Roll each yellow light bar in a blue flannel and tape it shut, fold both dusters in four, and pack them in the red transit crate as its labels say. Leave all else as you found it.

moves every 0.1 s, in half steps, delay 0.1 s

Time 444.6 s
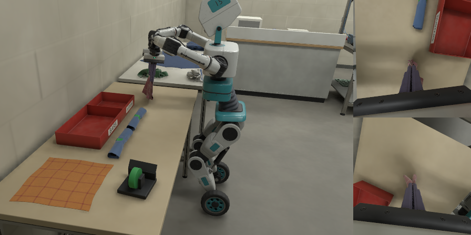C525 R461655755492599491599509512002e516588819 L465655722491600499401491488002e497583652

R481502483498518504500 L461502482500518504500
R481502483500518502500 L459502482500518504500
R481502485500520502500 L461502484500520504500
R483504485500520504500 L461502484500520504500
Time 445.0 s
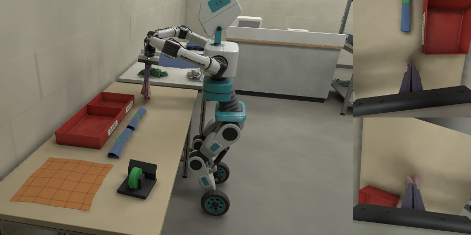C525 R456656751488599492599511496002e514588813 L455656718488599501401488504002e496587650

R483502483500518504500 L461502484498518504500
R485504485500516504500e497492478 L465504484500516504500e500504496
R497514490500510504500 L485512489500510504500
R510520495500504506500 L506520496500504506500
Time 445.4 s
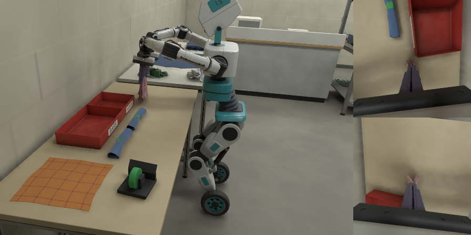C525 R454657748485599494598514485002e513587809 L449657715486599503402486515002e496588648

R516524497 L518526499
R518526499500500502500 L520526497500500504500
R522528497500500504500 L520526497
R524526497 L522526497502500502500
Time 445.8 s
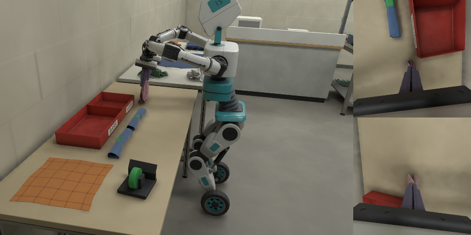C525 R458663747481598494597518484002e514588812 L453663714483598503403482516002e497590645

R524524497500500504500 L526526496502500504500
R526526496 L526526496
R528526496500500502500 L526526496500500502500
R526526496500500504500e504494506 L526526494500500504500
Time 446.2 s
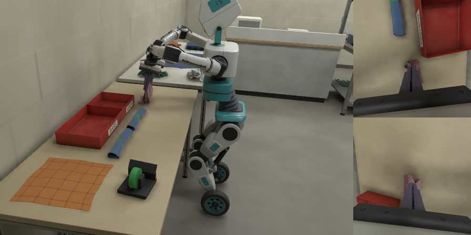C525 R464669747479598495597520485002e514589815 L458669713480598503403480515002e498592641

R526526494 L528526496e505500490
R526524494500500502500 L528524496500500502500
R528526496500500502500 L526524496500500504500
R526524496500500504500 L526526494
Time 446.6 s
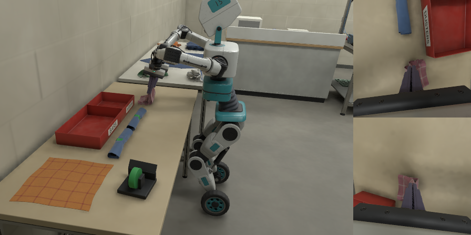C525 R469675746476597495596523485002e515588815 L464674712477597504404477515002e499592639

R526524496500500504500 L526524494500500502500
R526524496 L526524496500500504500
R526522496500500502500 L526522496
R526522496502500504500 L526522496500502502500
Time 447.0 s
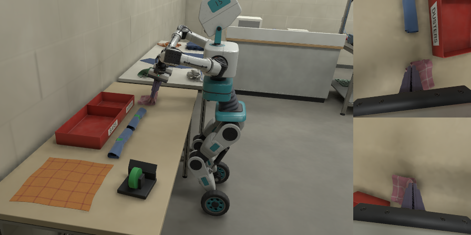C525 R474679745474597495596525485002e515589815 L469679711475597504404475515002e499594638

R526522494502500504500 L526522496500502504500
R526522494 L526522496
R526522496500500502500 L526520496502500502500
R524520497500500504500e498498492 L524522497502500502500
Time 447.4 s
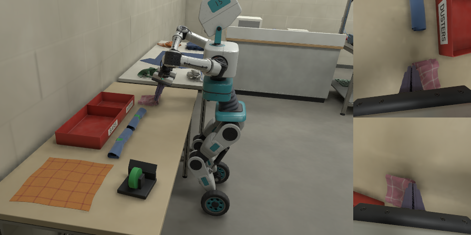C525 R481685744472596496595527485002e514590814 L476685711473596505405472515002e499596636

R524520497500500504500e497496490 L524522495500500504500
R524520497 L526522494
R526522496500500502500 L526520496500500504500
R524520497500500504500 L522520497
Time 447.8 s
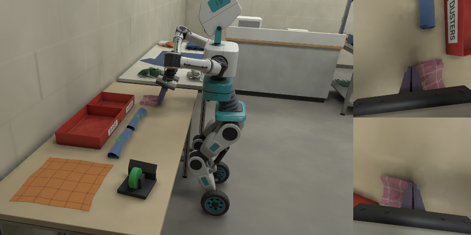C525 R486689743469595496594530485002e513590812 L481689710470595505406470515002e498599636

R514512497 L514512497
Le500494504
hold
hold
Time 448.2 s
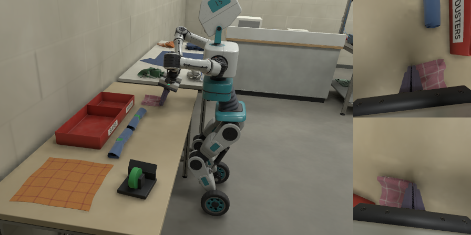C525 R488691743468595496594531485002e513591811 L483691709470595505406469515002e498599636

R500500500
R500500500500500500510 L500500500500500500510
R504500500500500500507 L502500500500500500507
R506500500500500500513 L504500500500500502513
R506500500 L506500500
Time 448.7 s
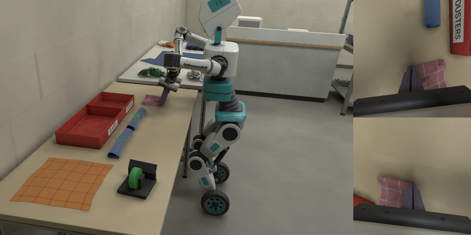C525 R489691743468595496594531485012e513591811 L483691709469595505406469515012e498599636

R506500500500500500511 L508500498500500500510
R506500498 L506500498
R506500498500500500508 L506500500500500500509
R506500500 L506500500
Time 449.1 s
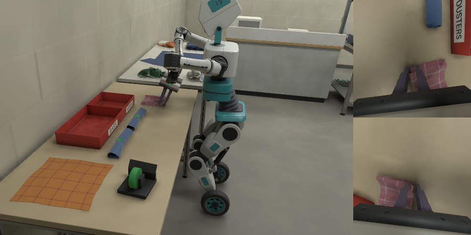C525 R490691742468595496594531485030e512591811 L485691709469595505406469515030e498599636

R506498500 L506498500
R508490498 L508492498500500498500
R510484497500500496500 L510484497500500496500
R510478499 L510478499500500496500
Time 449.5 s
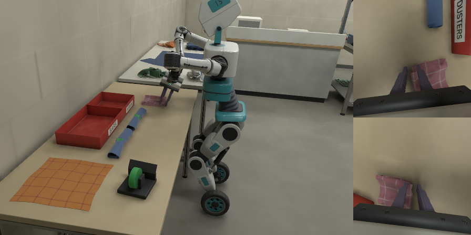C525 R492689742469595496594530485030e513589811 L487689708471595505406470515030e499598635

R510474501500500496500 L510474499498500494500
R510470503500500492500 L510468495498500492500
R510462505497500490500e515478519 L507462490500500492500
R509454509497502488500 L505454488499500490500
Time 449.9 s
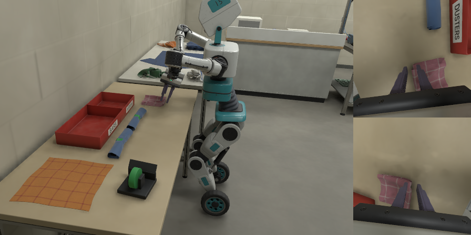C525 R494682743474596495596525485030e515586814 L489682707475597504404475515030e501594633

R509448511499500488500 L505448486497500486500
R509446513499500486500 L503446486497500486500
R509450513497500486500 L503450486497500488500
R504470508 L503470490498500492500
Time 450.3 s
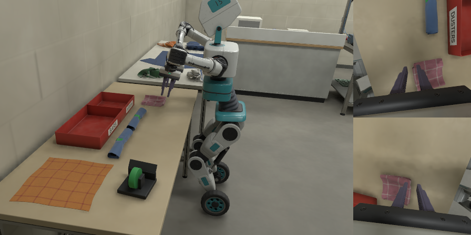C525 R496672745483598494597516484030e518583819 L490672705484599503403484516030e505591629

R500490502500500498500
L498500500
hold
R500498504 L500498502
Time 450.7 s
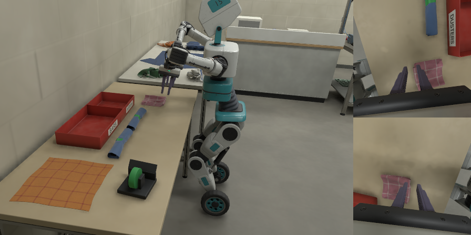C525 R496669746485599493598514485030e520582821 L490669704486599502402486516030e506590629

R503482522502500496500 L502482504500500496500e502486506
R506466540504500492500 L502466508500500492503
R509460550505500490500 L501458512500500492500
R509458552505502490503 L501458512498500492500
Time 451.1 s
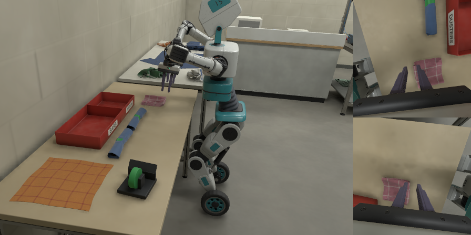C525 R497664752489599495598510485030e522581825 L490664705490599502402490516030e506587630

R507458550505502490500e528486532 L501458512497500490500
R507458550505500490504e528486528 L503458512499500490504
R507458550505500490500e526490528 L503458510500500492500
R509462546503500490500e524494525 L501462510498500492500
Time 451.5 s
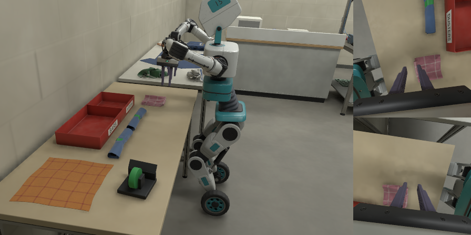C525 R499653764497600499599502484034e530579834 L491653708498600501401498516034e506583633

R506478528 L500476508
R501492510502500498500 L500494502500500498500
hold
hold
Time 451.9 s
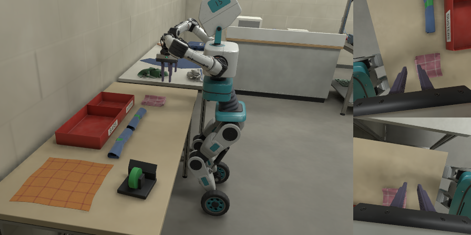C525 R500650768500600500599500485034e532578836 L491650709500600500401500516034e505582635

B499500500
B491500500
B477500500
B463500500
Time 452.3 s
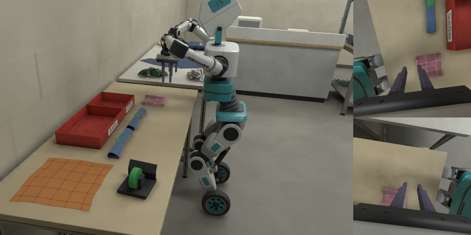C525 R503651767501600500599499484034e536578835 L494651708501600500401501516034e510582634

B452500500
L502498500 B446500500
B446500500
B451500500
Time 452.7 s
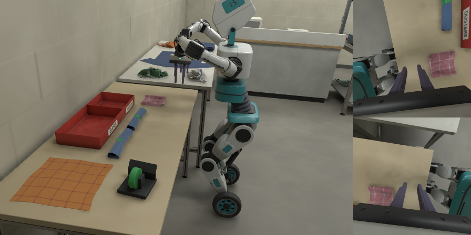C525 R527650764500600500599500484034e558578832 L518650704500600500401500516034e532582631

B462500500
B476500500
B492500501
B501500504
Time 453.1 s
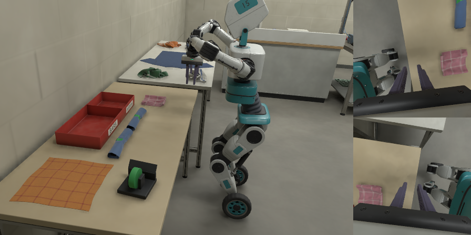C525 R539650762500600500599500485034e570578830 L530650702500600500401500516034e544582629

B502500510
B500500517
B500500523
R500500498 B500500529
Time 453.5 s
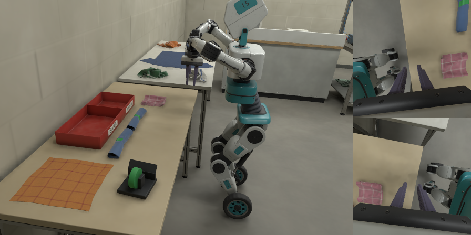C525 R536650758500600500599500489034e564578827 L530650698500600500401500511034e548582625

B500500535
B499500541
L502500498 B499500547
B500500552
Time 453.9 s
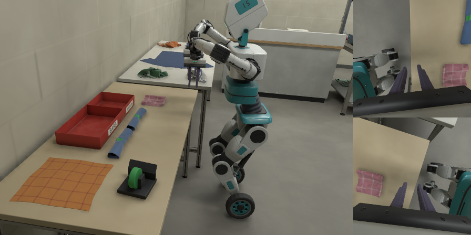C525 R533650746500600500600500502034e552578818 L534651686500600500400500499034e561582616

B500500557
B500500562
L500500500500498500500 B500500566
R500500498 B500500570
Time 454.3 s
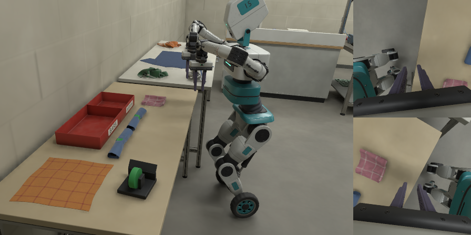C525 R530650728500600500598500521034e535578803 L543651670500600500402500479034e583582606

L500500500 B500500573
B500500576
B500500578
B500500580
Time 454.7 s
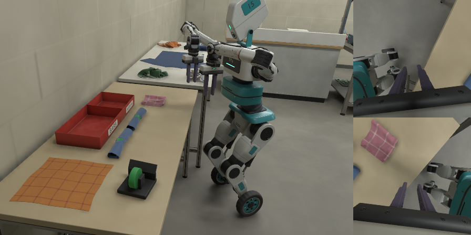C525 R532650706500600500590500543034e520578780 L558651652500600500410500457034e612582600

B500500581
B500500582
L502500500 B500500583
B500500583
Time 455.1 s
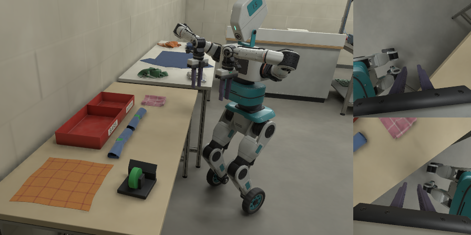C525 R539650683500600500577500564034e509578751 L578651638500600500424500435034e644582600

B500500582
B500500581
B500500579
B500500577
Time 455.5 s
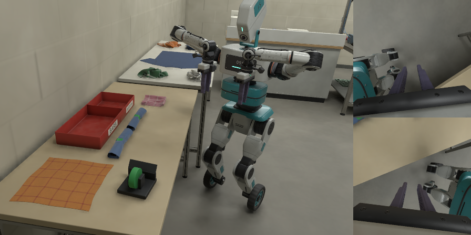C525 R553650663500600500558500581034e506578722 L602651629500600500442500418034e674582609

B500500574
B500500571
B500500567
B500500563
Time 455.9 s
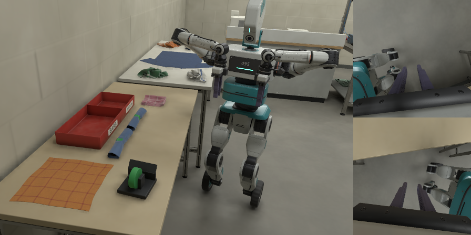C525 R568650649500600500539500592034e509578696 L623651626500600500462500408034e699582623

B500500558
B500500554
L498500500 B500500549
B500500543
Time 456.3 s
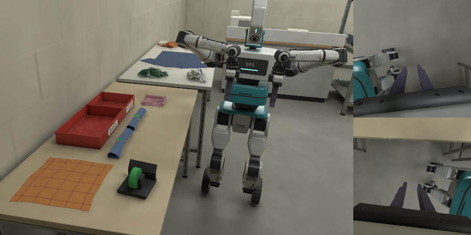C525 R582650640500600500522500597034e516578677 L640651627500600500478500402034e715582637

B500500537
R498500502 B500500531
B500500525
B500500519
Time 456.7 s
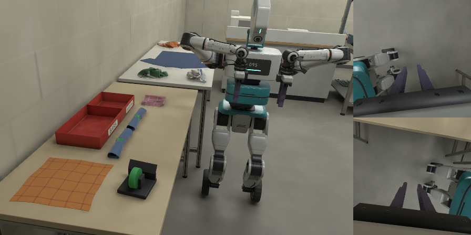C525 R590650637500600500513500599034e521578666 L649651629500600500488500401034e723582646

B500500512
L498500498500502500500 B500500506
B502500501
B506500500
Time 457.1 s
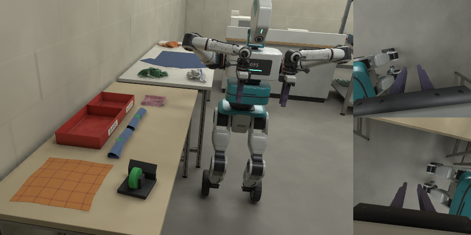C525 R592650636500600500510500599034e522578663 L651651630500600500489500401034e724582648

B511500500
B516500500
B521500499
L500500500 B526500499
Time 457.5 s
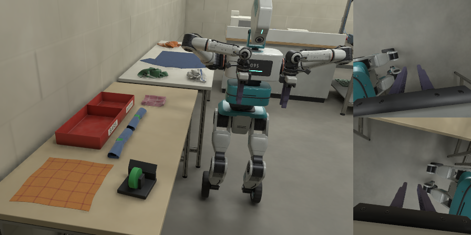C525 R591650629500600500510500599034e522578657 L651651623500600500489500401034e724582641

B531500500
B536500500
B540500499
B544500499
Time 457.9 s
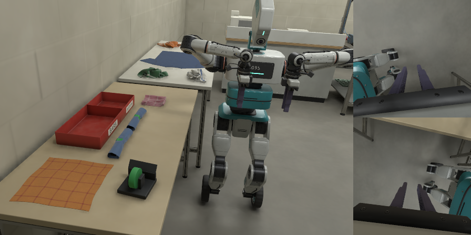C525 R589650614500600500511500599034e520578642 L649650607500600500489500401034e722582626

B548500500
B552500500
B556500499
B559500499
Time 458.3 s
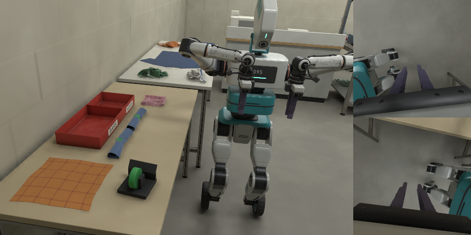C525 R587650591500600500511500599034e517578619 L646650585500600500489500401034e719582603

B562500499
B564500499
B566500499
B568500499
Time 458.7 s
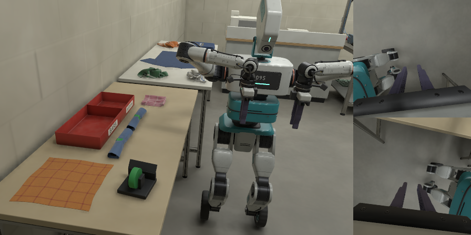C525 R583650563500600500511500599034e514578591 L643650556500600500488500401034e716582574

B570500499
B572500499
B573500499
B573500499
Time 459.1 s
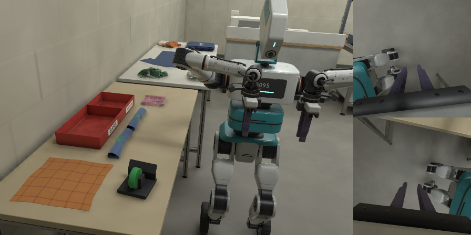C525 R579650531500600500511500599034e510578560 L639651524500600500488500401034e712582542

B572499499
B572499498
B572500498
B571500499
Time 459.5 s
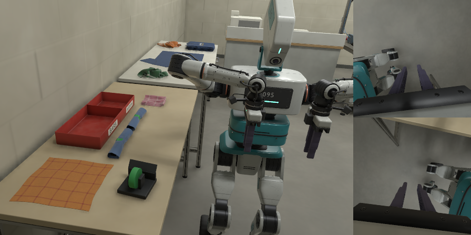C525 R575650499500600500512500599034e506578528 L634650492500600500488500401034e707582510

B570500500
B568500499
B566500499
B564500499
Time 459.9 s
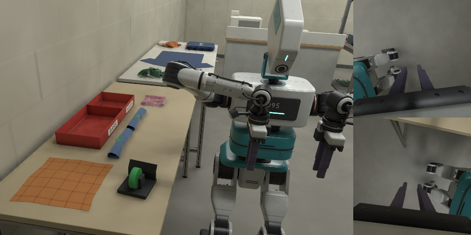C525 R571650472500600500512500599034e503578505 L630651465500600500487500401034e704582486

B561500499
B558500499
B554500499
B551500499
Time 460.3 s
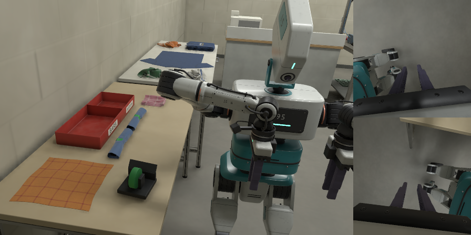C525 R567650443500600500512500599034e498578472 L626651436500600500487500401034e700582453

B547500499
B543500500
B539500500
B534500499
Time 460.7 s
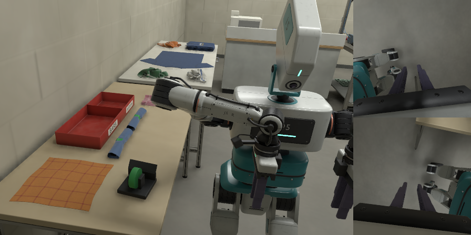C525 R565650424500600500513500599034e496578453 L624651416500600500487500401034e697582433

B529500499
B525500500
B520500500
B515500500
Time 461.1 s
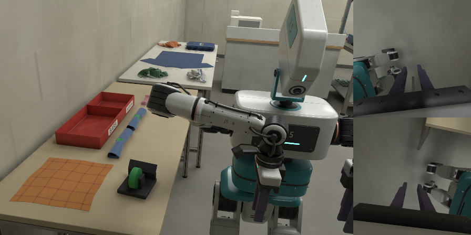C525 R563650412500600500513500599034e494578442 L622651405500600500487500401034e696582422

B510500500
hold
B501500497
B501500492
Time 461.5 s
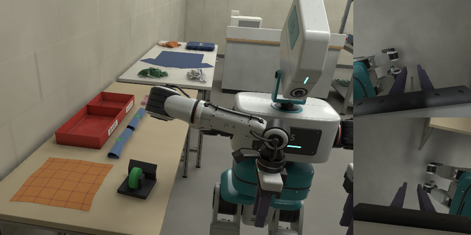C525 R562650410500600500513500599034e493578440 L622651402500600500487500401034e695582419

B502500486
B503500479
R498500500 B504500472
B506500466
